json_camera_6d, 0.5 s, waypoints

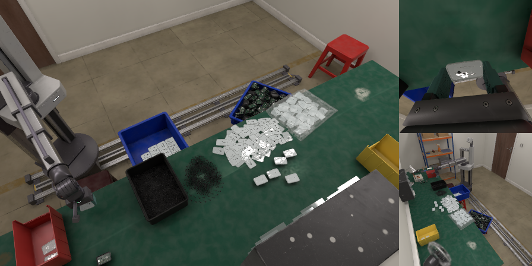R -523 325 1134, 2 58 82, -92 34 -22, 63. Base. Camera 1917, -3 -58 -82
{"arm": {"position": [-0.523, 0.325, 1.134], "rotation": [0.403, 0.742, -0.535, -0.915, 0.341, -0.216], "gripper": 0.063}, "base": [0.000, 0.000, 0.000]}

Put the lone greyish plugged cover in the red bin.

{"arm": {"position": [-0.525, 0.276, 1.064], "rotation": [0.403, 0.742, -0.535, -0.915, 0.341, -0.216], "gripper": 0.061}, "base": [0.000, 0.000, 0.000]}
